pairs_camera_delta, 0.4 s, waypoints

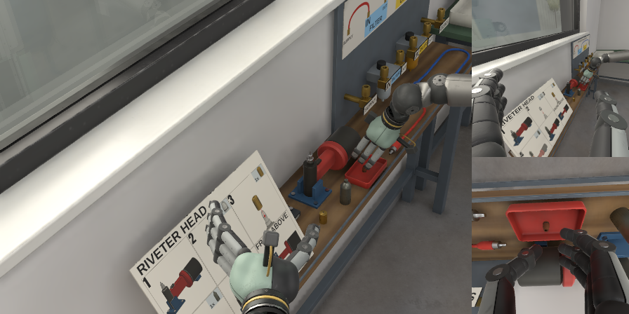R 352 -6 1659, -27 57 77, -56 56 -61, 22, tips 0 -21 145, 23 23 148, 0 19 147, -23 19 147. L 39 103 897, 1 -57 82, 99 12 7, 126, tips 0 76 145, 23 -74 147, 0 -74 147, -23 -74 147. Base. Camera 1127, -8 -78 -62

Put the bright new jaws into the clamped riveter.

R: position x=-32 y=+3 z=-83 rotation rx=+5.2 ry=-8.2 rz=-7.2 grip=+1 thumb thumb_x=+0 thumb_y=+0 thumb_z=+0 index index_x=+0 index_y=-3 index_z=-1 middle middle_x=+0 middle_y=+0 middle_z=+0 ring ring_x=+0 ring_y=+0 ring_z=+0 | L: position x=+0 y=+1 z=-1 rotation rx=+0.0 ry=+0.0 rz=+0.0 | base forward=+0 left=+0 turn_left=+0.0
